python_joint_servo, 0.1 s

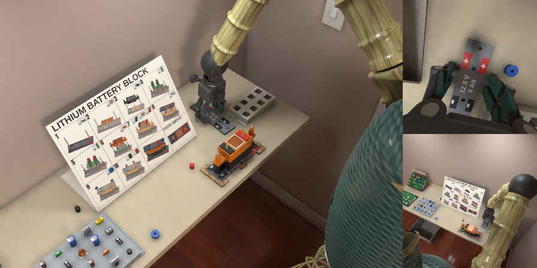R joints 136 18 4 115 -49 -23 57, 672 -310 872, 7 -3 -100, -38 -92 0, 69. Torso joints 644. Camera 238 683 1964, 28 -60 -75, -91 -42 0
arm.servo_j([2.381, 0.319, 0.062, 2.016, -0.847, -0.395, 1.000])
arm.gripper.move(0.069)
torso.move(0.644)

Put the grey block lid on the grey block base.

arm.servo_j([2.380, 0.319, 0.062, 2.015, -0.847, -0.395, 0.999])
arm.gripper.move(0.043)
